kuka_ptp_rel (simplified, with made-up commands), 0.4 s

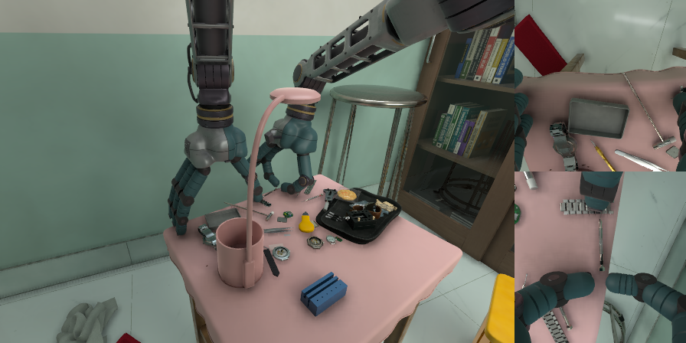R joints 16 105 38 12 -48 66 -27, 875 -182 5, -3 23 -97, 93 37 6, 13, tips 0 -22 207, 37 150 218, 0 19 210, -37 162 209. L joints -13 91 -20 54 0 39 111, 818 30 28, 2 1 -100, 14 -99 -1, 202, tips 0 120 232, 37 -117 235, 0 -117 234, -37 -117 234. Torso joints 68. Camera 225 159 444, 82 -33 -46, -37 -93 1

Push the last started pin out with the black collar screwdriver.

R: PTP_REL {A1 1.75, A2 -1.34, A3 5.10, A4 5.80, A5 -7.03, A6 -1.48, A7 3.74}
R: GRIP(11.9)
R: SET_thumb({thumb_x 0.0, thumb_y 2.1, thumb_z -0.3})
R: SET_middle({middle_x 0.0, middle_y -1.3, middle_z 0.0})
L: GRIP(193.2)
L: SET_thumb({thumb_x 0.0, thumb_y -0.9, thumb_z 0.1})
